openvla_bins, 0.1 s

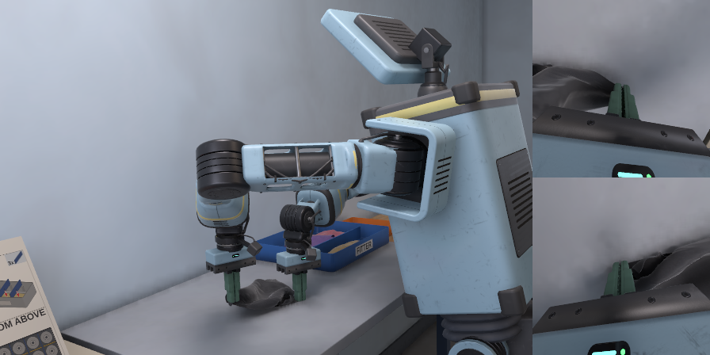R 89 311 1499, 4 99 13, -85 11 -52, 2. L -80 286 1368, 5 99 15, -84 12 -53, 2. Base. Camera 534, -5 -99 -14

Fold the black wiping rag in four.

128 128 128 128 128 128 15 127 128 126 128 126 128 0 128 128 128
